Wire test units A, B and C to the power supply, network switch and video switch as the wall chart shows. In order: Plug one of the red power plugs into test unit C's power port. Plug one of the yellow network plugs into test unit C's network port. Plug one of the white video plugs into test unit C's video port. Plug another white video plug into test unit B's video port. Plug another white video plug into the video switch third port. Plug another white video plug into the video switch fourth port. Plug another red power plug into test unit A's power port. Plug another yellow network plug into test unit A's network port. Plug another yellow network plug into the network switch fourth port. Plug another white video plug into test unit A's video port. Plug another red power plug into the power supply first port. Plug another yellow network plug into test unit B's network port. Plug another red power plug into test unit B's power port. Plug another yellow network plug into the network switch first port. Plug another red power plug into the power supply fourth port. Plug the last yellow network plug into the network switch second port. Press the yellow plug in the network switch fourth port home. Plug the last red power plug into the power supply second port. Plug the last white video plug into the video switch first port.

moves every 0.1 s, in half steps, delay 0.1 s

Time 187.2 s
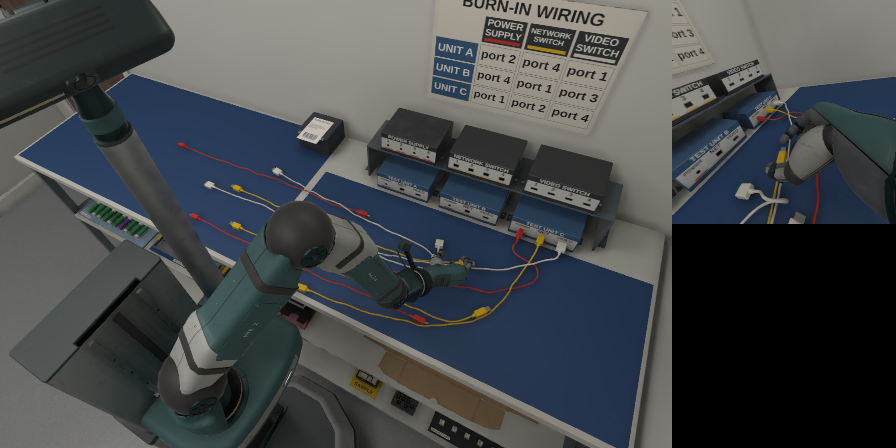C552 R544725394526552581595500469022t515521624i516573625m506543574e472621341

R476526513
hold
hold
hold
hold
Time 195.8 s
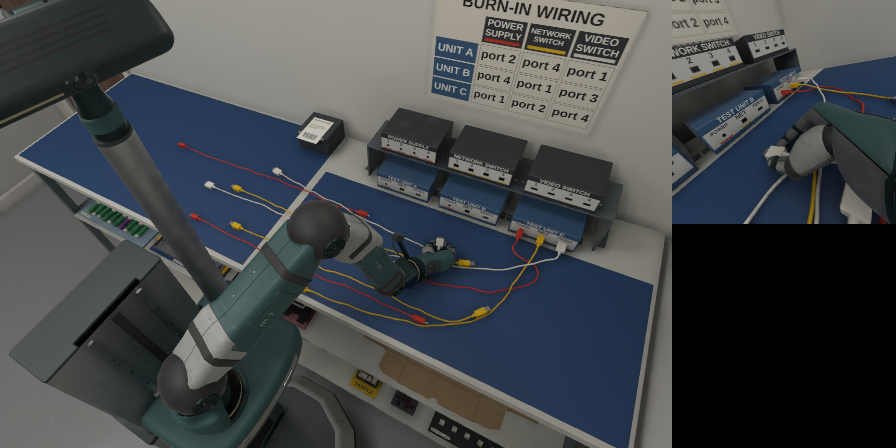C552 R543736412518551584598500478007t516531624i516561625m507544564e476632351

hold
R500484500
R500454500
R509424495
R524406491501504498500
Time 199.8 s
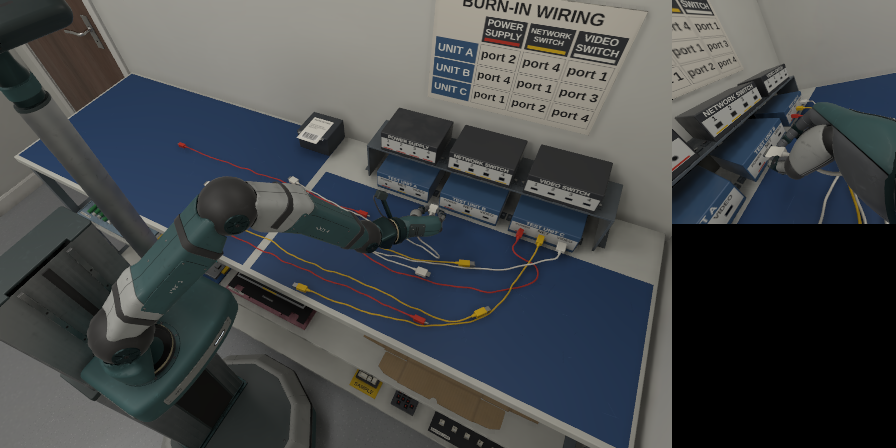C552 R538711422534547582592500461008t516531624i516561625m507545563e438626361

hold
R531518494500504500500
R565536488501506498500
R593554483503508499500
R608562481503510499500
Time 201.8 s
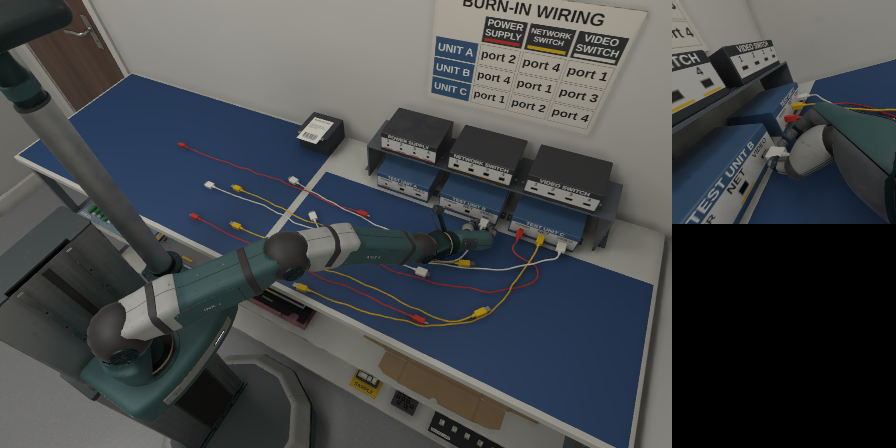C552 R574731423541545580589500454008t516531624i516561625m507545563e455667363

R502500505500500500500
hold
hold
R503500499
R504500495
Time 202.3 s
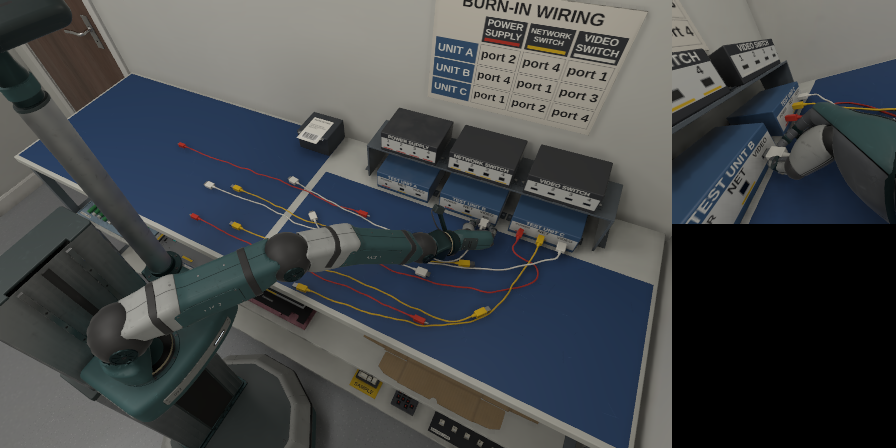C552 R574731423541545580589500454007t515530624i516561625m507545563e455668363

hold
R501498498
R497498497
R496500494
R497500492500500500500
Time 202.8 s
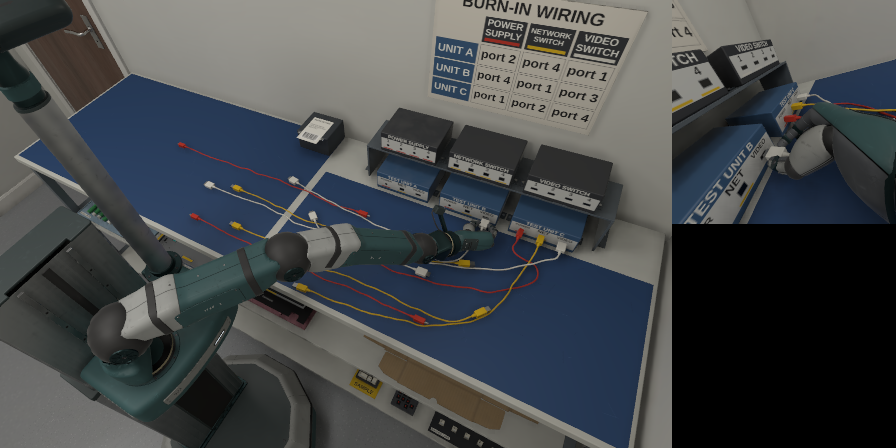C552 R574731422541545579589500454007t515531624i516561625m507545563e455668363

R496500494
R497500497500500500500
hold
hold
R498500504502500501500
R499500508
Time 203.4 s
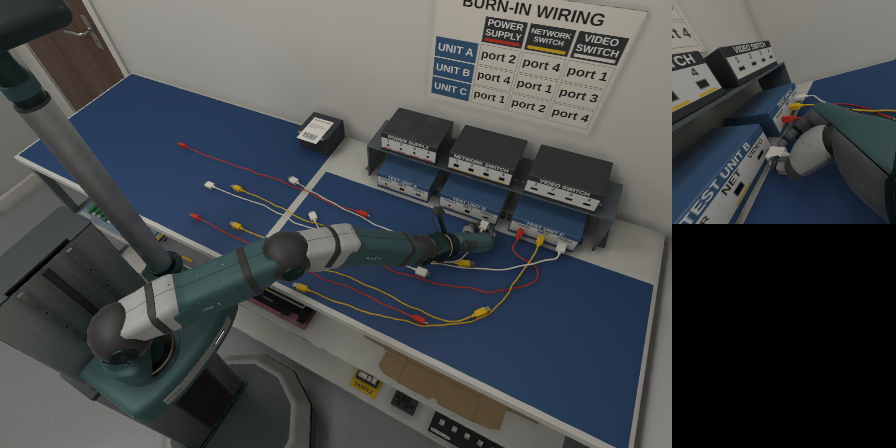C552 R573731421541545579589500454007t515531624i516561625m507545563e455667362

R499500508
R500500504
R503500503
R503500503
R503502503500500500500
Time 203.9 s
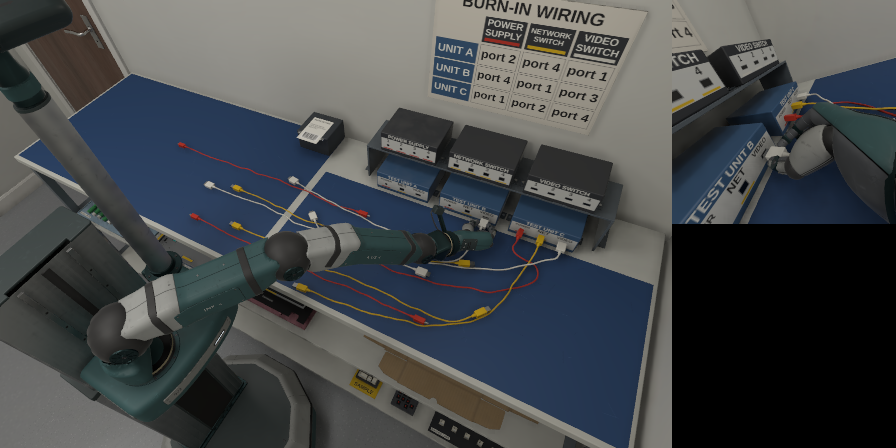C552 R574731423541545580589501454007t515531624i516561625m507545563e455668363

R502500505
hold
hold
hold
R503498503500500500500t502521493i503480493
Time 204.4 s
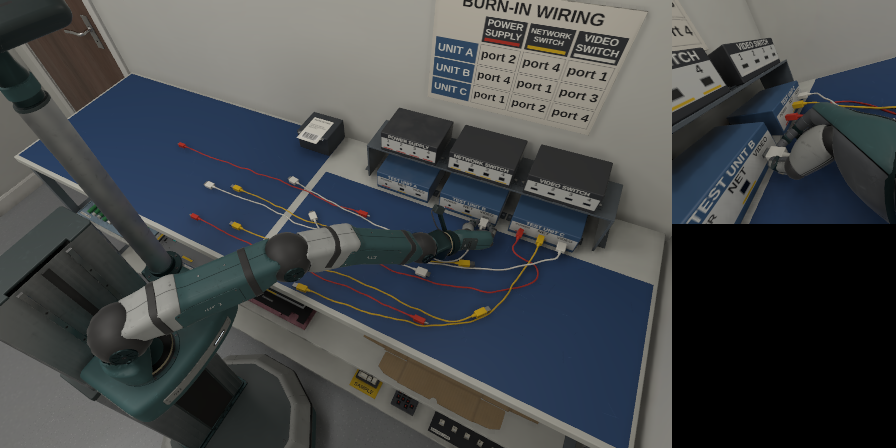C552 R574732423541545580589501454007t515531624i516561625m507545563e455669363

R503500508t503527490i505474489
R504500511t503528489i505473488
R503500512500498500500t504528489
R503500512
R502502514
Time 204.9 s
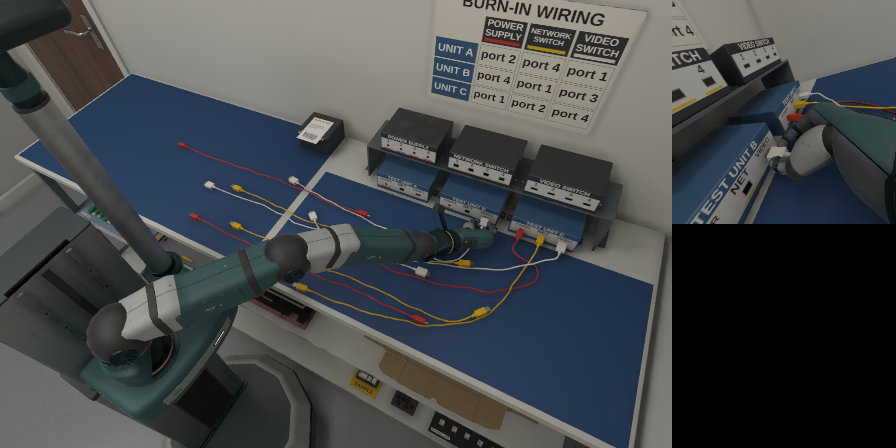C552 R574731424540545580589501455006t514532624i516561625m507545563e455670364

R501502516
R503502517
R502502521500498500500
R503502523
R501502522
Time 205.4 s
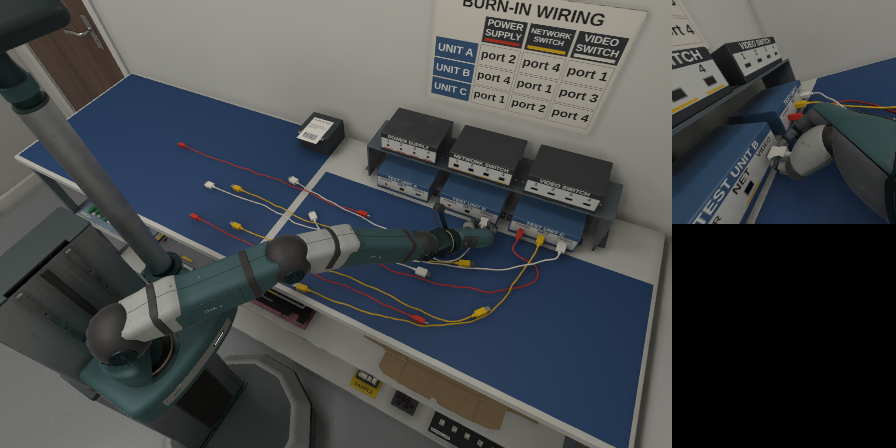C552 R574731425540545580589501455006t513532624i516562625m507545563e455671364

hold
R500502513
R502502510
R503502508
hold
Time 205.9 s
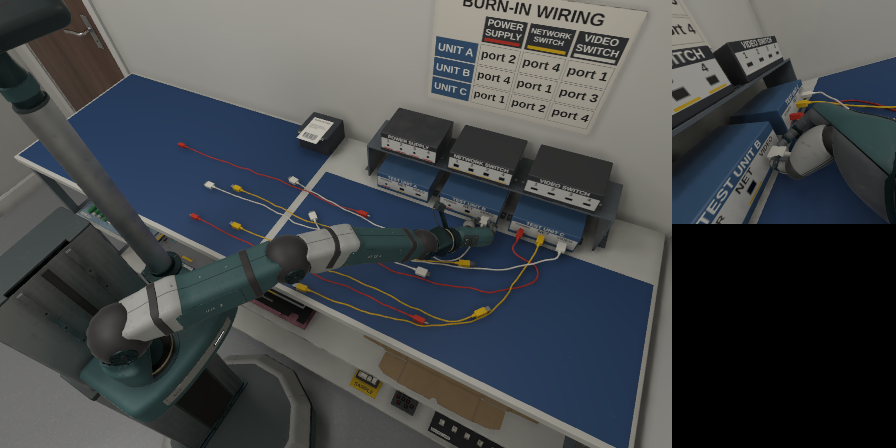C552 R574731426540545580589501455006t514532624i516562625m507545563e455672364

hold
R502500505500500500500t502514496i502485495
R503500499t499500500i500499500
R503500497t500498500i500502500
Rt500497500i500505500
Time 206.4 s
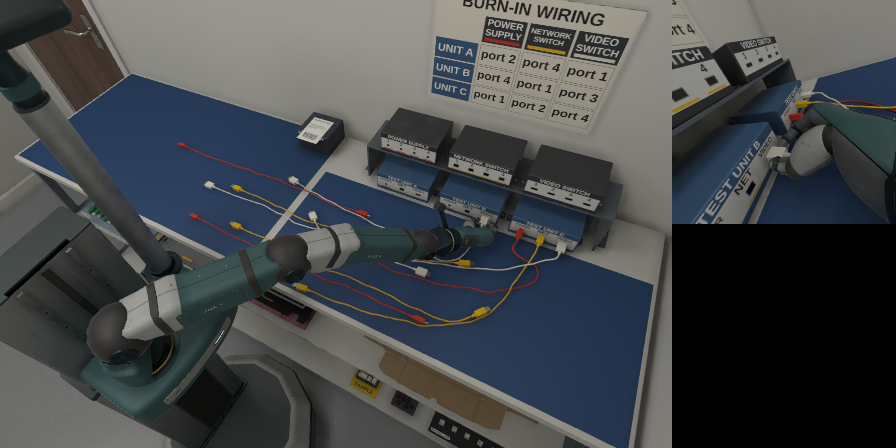C552 R575731425540545580589501455010t513529624i516562625m507545563e455671364

R503498499t500497500i500505500
R500492496500500500500
R493476486t500499499
R487460476500502500500t501500499
R479448464500504500500m500500502
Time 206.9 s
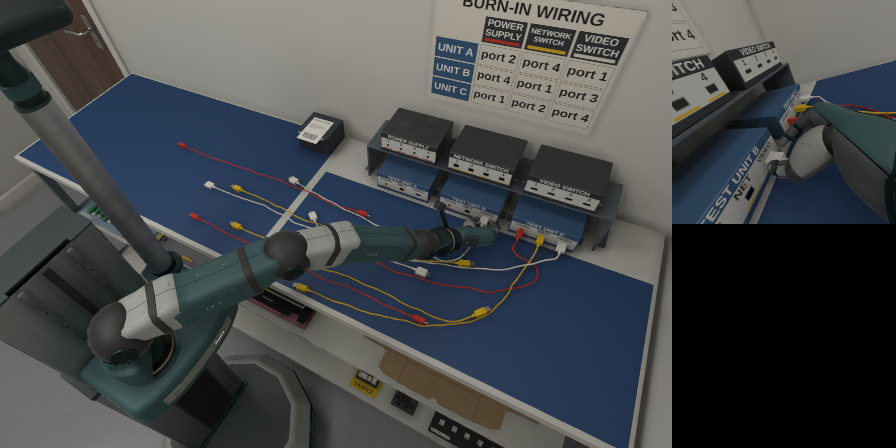C552 R574728423541545580589501454015t513526624i516567625m507545563e455667363

R471446458500504500500t501500501m500499506
R473454463m500498507
R479466473500502500500m500499507
R490482484t501500500m499500505
Rm499501504
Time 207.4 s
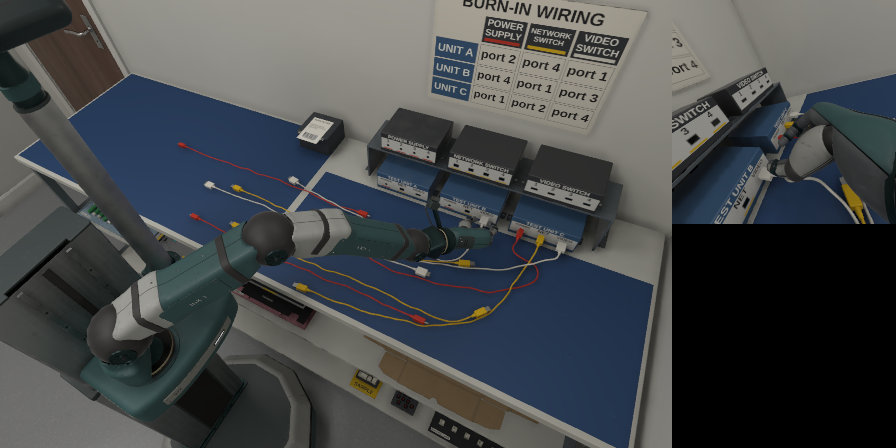C552 R568716413543544578587501451014t514526624i516567626m507543571e451647359

Rm500500502
Ri499500500m500500502
hold
hold
hold
R499500502
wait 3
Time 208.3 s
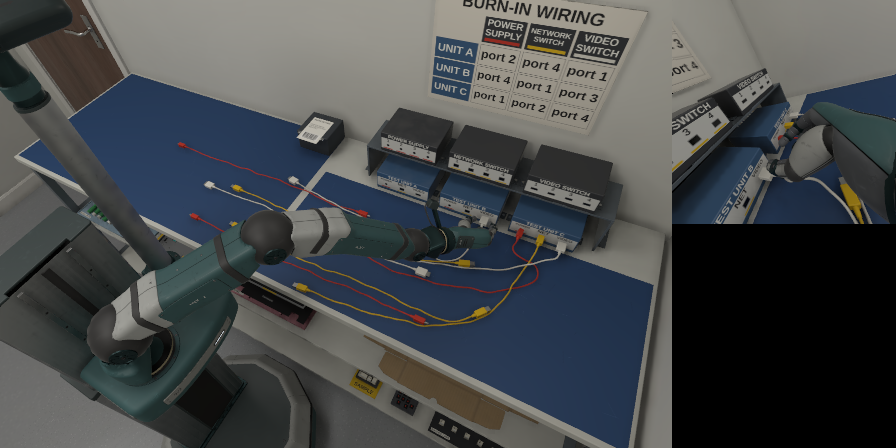C552 R568716414543544578587501451015t515526624i515568626m506543574e451646359

R476498518495494502500t500496500i500504500
R449498540488488503500
R422496566479480502500
R401496582475474502500
R387498594472470503500
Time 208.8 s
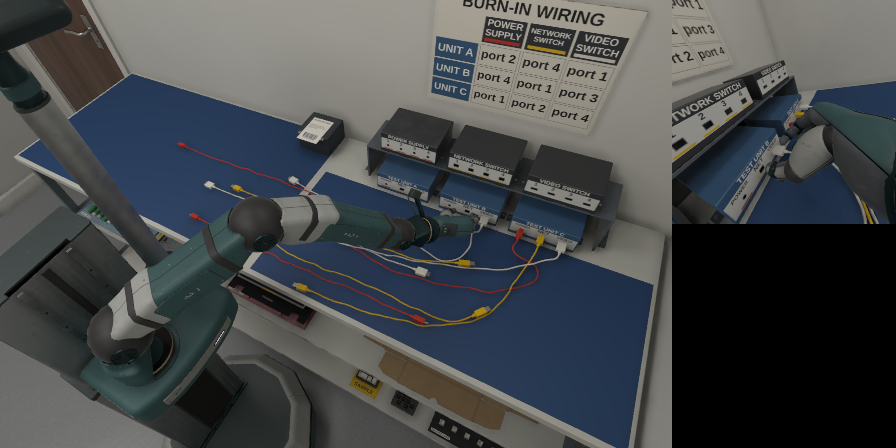C552 R555716424534554577592497462020t515522624i515571626m506543574e447640362

R378498598471466502500
R374498599469464501500
R368498596469462501500
R364498592469460501500
R360498586468458499500
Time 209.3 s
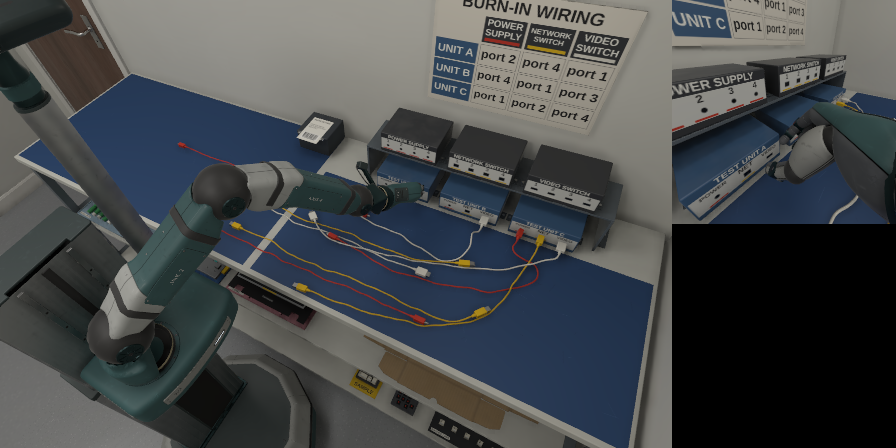C552 R521716448510574566600491495020t515522624i515572626m506543574e434627371

R359498579469456497500
R359498572470456498500
R362498562473458497500
R362500552474458495500
R364500544474458495500
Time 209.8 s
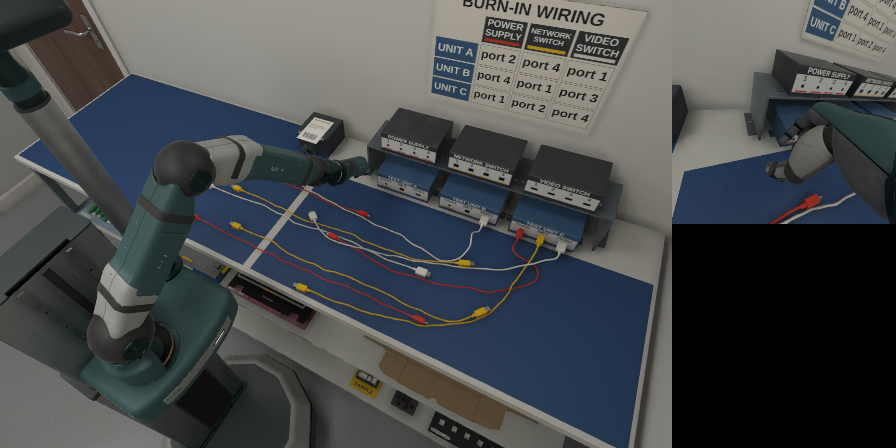C552 R483717465491590543593492536020t515522624i515572626m506543574e419619377

R366500538476458496500
R371502533476458496500
R379508529478460495500
R413524522486472496500
R450538514492484499500
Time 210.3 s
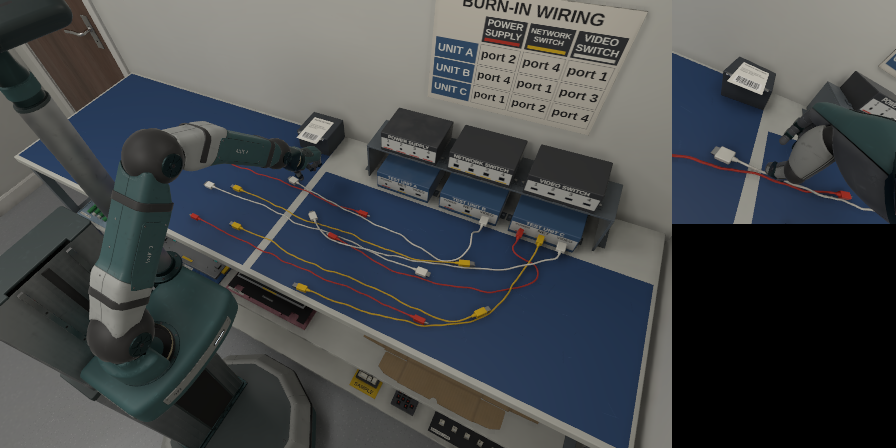C552 R451719473486597518573498569020t515522624i515572626m506543574e406614381

R477528507
hold
R496500500
hold
hold
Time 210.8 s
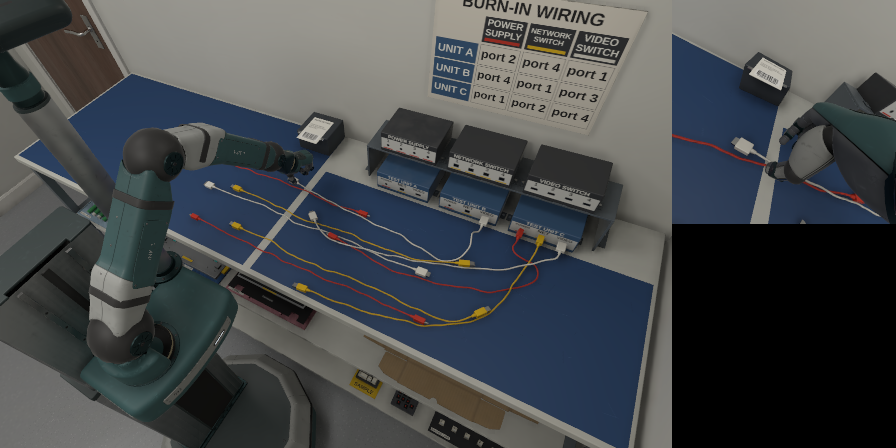C552 R446723474485598515569500572020t515522624i515572626m506543574e405615383

hold
R482516520500496500500
R468534541500492500500
R468542542500492500500
R474542534502494501500
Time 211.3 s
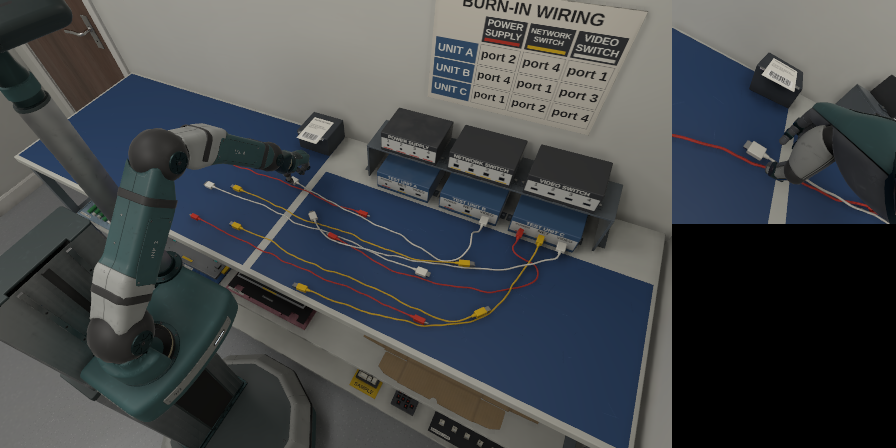C552 R442728479484598514567500575020t515522624i515572626m506543574e405619387

R483536519
R493530506
R498516499
hold
R500504500
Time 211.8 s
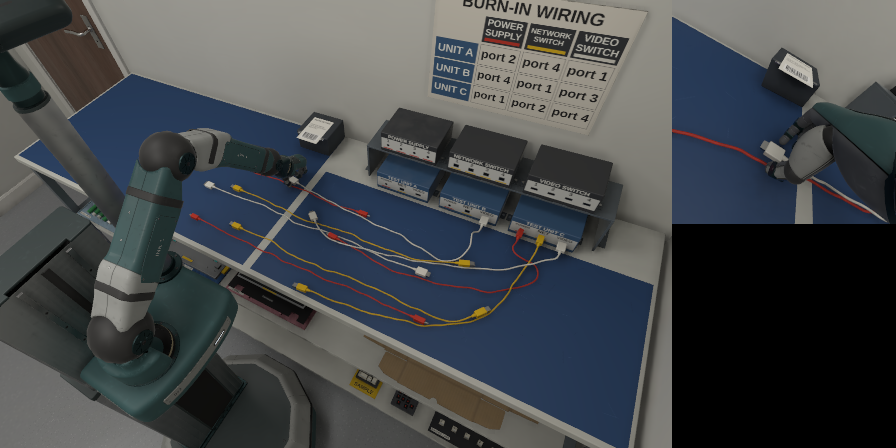C552 R439735483484598515565500576020t515523624i515571626m506543574e405625392

hold
Rt500505500i500494500
hold
Ri500494500
Rt500505500i500494500
Rt500505500i500494500
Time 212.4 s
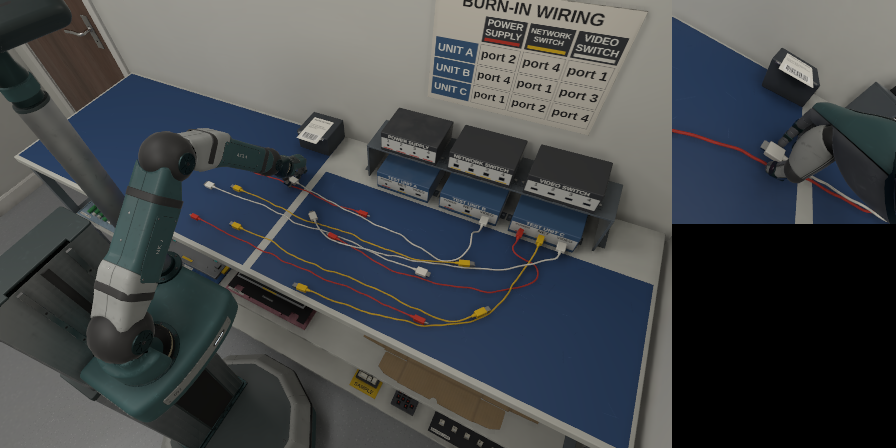C552 R439735483484598514565500576016t515523625i515566626m506543574e405625392

Rt500506500i500494500
Rt501507500i501493500
Rt501508500i501493500
Rt501509499i501493499
Rt501509498i501494498
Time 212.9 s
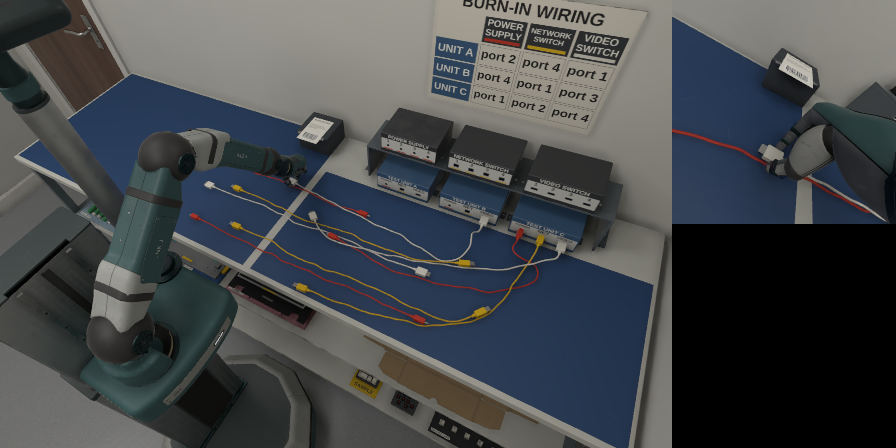C552 R439735483483598514565500576011t515524626i516558627m506543574e405625392

Rt501516496i502488496m500500498
Rt502522494i503483493m500500497
Rt502523494i503482493m500500497
Rm500500497
R502502501m500500497
R502482501m500500497
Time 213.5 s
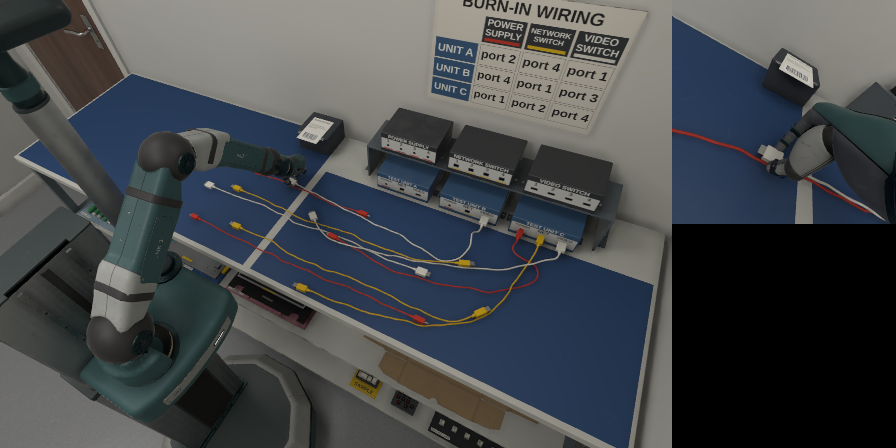C552 R439735483483598514565500576010t514525625i516555626m506543570e405624392

R502462501m500500497
R501466498t502520495i503485494m500500497
Rt502515497i502489497m500500497
Rt501513497i501491497m500500497
hold
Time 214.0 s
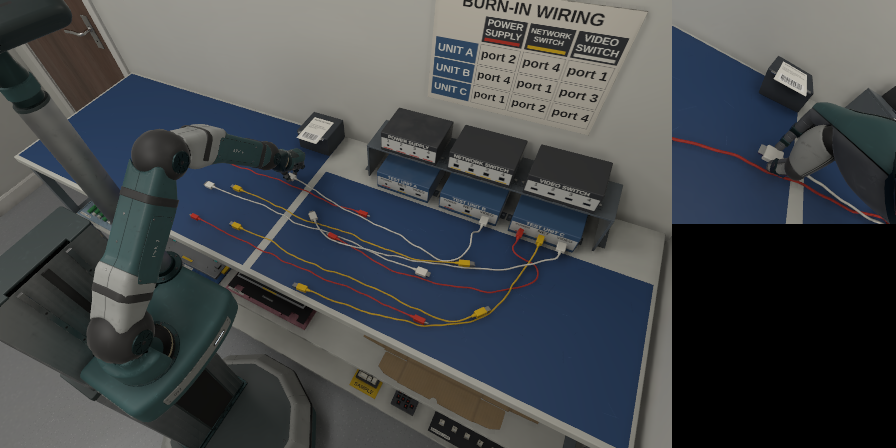C552 R439729482484598515565500576009t514526625i517557626m506544566e404621390

Rt501511497i501488496m500501498
R502496496499504502500i502488496
R516478490496522518500
R530456478493544534500
R538440469491564544500t501513497i502488496
